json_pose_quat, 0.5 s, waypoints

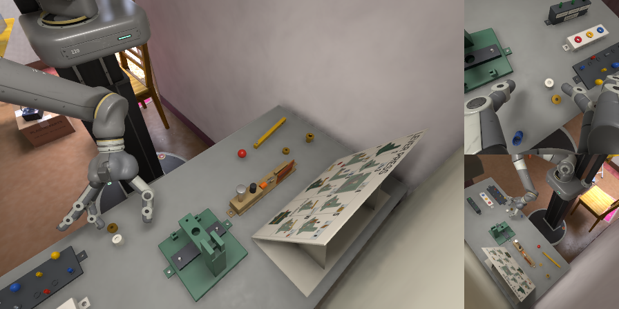R 465 -137 82, 56 -35 -75, -46 -88 7, 91, tips 0 -64 176, 30 121 160, 0 50 178, -30 121 160. Camera 860 -82 667, -51 39 -76, 61 79 0
{"arm": {"position": [0.465, -0.137, 0.082], "rotation": [0.116, 0.912, -0.212, 0.332], "gripper": 0.091, "thumb": [0.000, -0.064, 0.176], "index": [0.030, 0.121, 0.160], "middle": [0.000, 0.050, 0.178], "ring": [-0.030, 0.121, 0.160]}}

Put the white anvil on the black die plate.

{"arm": {"position": [0.465, -0.164, 0.056], "rotation": [0.135, 0.893, -0.247, 0.350], "gripper": 0.058, "thumb": [0.000, -0.048, 0.174], "index": [0.030, 0.126, 0.156], "middle": [0.000, 0.034, 0.160], "ring": [-0.030, 0.126, 0.156]}}
